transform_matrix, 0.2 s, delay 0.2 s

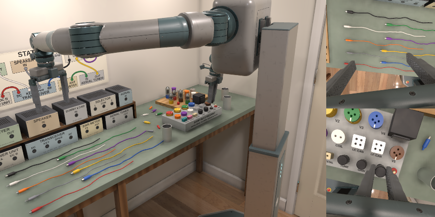R 308 -362 930, 12 -2 -99, -16 -99 0, 26. L 652 502 1143, 0 0 -100, 0 -100 0, 128. Base. Camera -340 1255 1577, 49 -79 -37, -86 -51 -3
right matrix: 0.980 -0.160 0.116 0.308 -0.159 -0.987 -0.023 -0.362 0.118 0.004 -0.993 0.930; gripper: 0.026
left matrix: 1.000 0.002 -0.001 0.652 0.002 -1.000 0.000 0.502 -0.001 0.000 -1.000 1.143; gripper: 0.128
base: 0.000 0.000 0.000

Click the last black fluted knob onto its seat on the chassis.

right matrix: 0.980 -0.160 0.116 0.305 -0.159 -0.987 -0.022 -0.360 0.118 0.003 -0.993 0.921; gripper: 0.000
left matrix: 1.000 0.001 0.000 0.653 0.001 -1.000 0.001 0.501 0.000 -0.001 -1.000 1.143
